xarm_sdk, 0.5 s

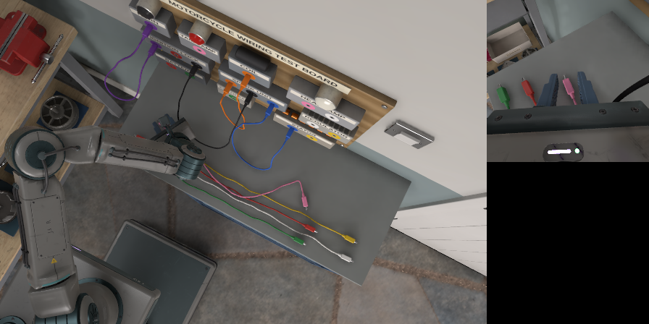R 579 84 46, 36 64 -68, 88 -48 1, 29. Base. Camera 398 -256 1335, 14 7 -99, 45 -89 0
arm.set_servo_cartesian([578.9, 84.3, 46.4, 179.3, -47.5, 61.6])
arm.set_gripper_position(227)
base.move(0.0, 0.0, 0.0)

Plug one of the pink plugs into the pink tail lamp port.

arm.set_servo_cartesian([576.3, 84.5, 17.5, 178.6, -47.2, 61.1])
base.move(-0.1, 0.0, 0.0)
